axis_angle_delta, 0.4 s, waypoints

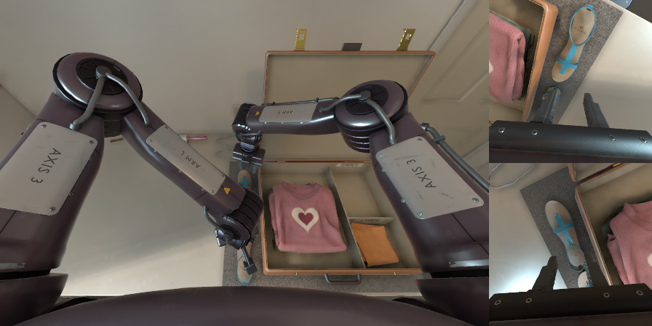R 578 -15 222, 9 0 -100, -30 -95 -3, 42. L 322 21 222, 27 0 -96, -30 95 -8, 41. Base. Head 0 52. Camera 133 0 825, 62 0 -79, 0 -100 0

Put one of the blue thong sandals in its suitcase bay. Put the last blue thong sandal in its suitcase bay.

right position: 0.7 0.7 0.1; rotation: -0.07 -0.06 1.00 15.0
left position: -1.1 -1.6 0.1; rotation: 0.25 -0.21 -0.95 15.7; gripper: 4.4
head: 0.1 0.0
